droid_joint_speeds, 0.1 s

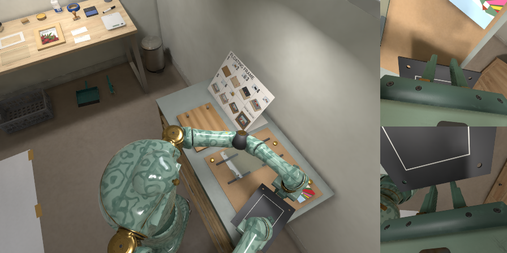R joints 104 15 -80 85 137 -128 51, 523 -44 115, -2 -3 -100, 90 -43 -1, 28. L joints 99 22 -68 64 128 -138 -24, 632 192 121, 1 3 -100, 91 -42 0, 28. Torso joints 240. Base. Camera 369 -243 1201, -20 51 -84, 94 33 -2

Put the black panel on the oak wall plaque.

[-0.02, 0.02, 0.05, 0.00, -0.01, 0.00, -0.08, 0.75, 0.00, 0.00, 0.00, 0.00, 0.00, 0.00, 0.00, 0.75, 0.000, 0.000, 0.000, 0.03]
